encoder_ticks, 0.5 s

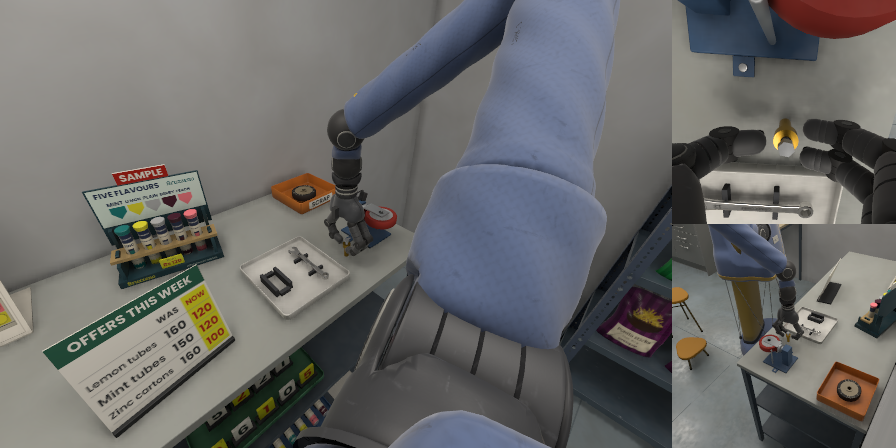R joints 8 128 -40 125 -46 15 -46, 385 -700 39, -1 -1 -100, -95 33 1, 33, tips 0 -28 158, 15 27 160, -15 27 160. Torso joints 595. Base. Head -62 34. Camera 94 -87 580, 39 -73 -56, -88 -47 0
2141,3499,1590,3473,1520,2216,1522,33,0,-28,158,15,27,160,-15,27,160,595,0,0,2048,1341,2433

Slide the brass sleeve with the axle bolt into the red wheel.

2141,3497,1589,3472,1521,2213,1521,23,0,-23,158,15,22,160,-15,22,160,595,0,0,2048,1342,2433
